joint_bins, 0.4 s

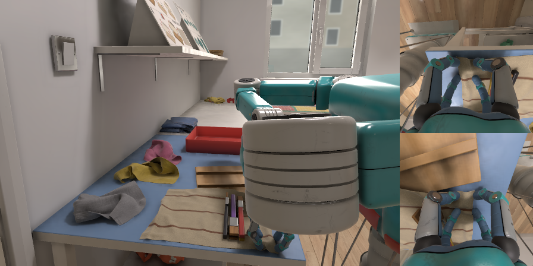R joints 89 38 -82 124 83 -81 -27, 324 -74 12, 1 1 -100, -67 74 0, 36, tips 0 -25 122, 25 0 122, 0 25 122, -25 0 122. L joints 88 48 -83 129 -96 79 142, 327 122 12, -1 0 -100, 74 67 -1, 37, tips 0 25 122, 25 0 122, 0 -25 122, -25 0 122. Torso joints 296. Base. Camera 405 646 371, 12 -96 -24, -99 -13 0

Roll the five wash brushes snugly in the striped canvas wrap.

128 126 128 125 128 128 126 0 128 145 120 105 128 116 128 105 116 150 128 116 128 126 128 125 128 128 127 0 128 111 120 106 128 116 128 150 116 150 128 117 128 128 128 128
